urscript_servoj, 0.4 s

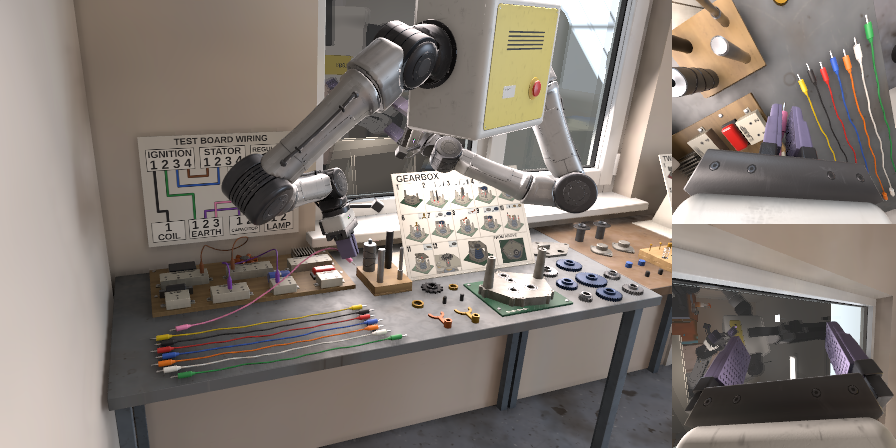R joints -33 6 -35 139 34 18 6, 283 -64 1185, 85 20 48, -52 38 76, 94. L joints 19 53 -72 127 54 -79 95, 197 193 892, -30 -16 -94, -45 89 0, 9. Torso joints 502. Base. Camera -616 1082 1411, 65 -67 -35, -71 -70 3
servoj([-0.5782, 0.1033, -0.6077, 2.4263, 0.5963, 0.3120, 0.1003]) # right
rq_move(0) # right
servoj([0.3354, 0.9278, -1.2539, 2.2185, 0.9365, -1.3775, 1.6574]) # left
rq_move(230) # left
set_torso([0.502])
set_base([0.000, 0.000, 0.0000])

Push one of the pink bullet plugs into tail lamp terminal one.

servoj([0.3682, 0.9086, -1.3770, 2.3263, 0.5541, -1.4911, 1.5396]) # left
rq_move(255) # left
set_base([0.000, 0.000, 0.0002])
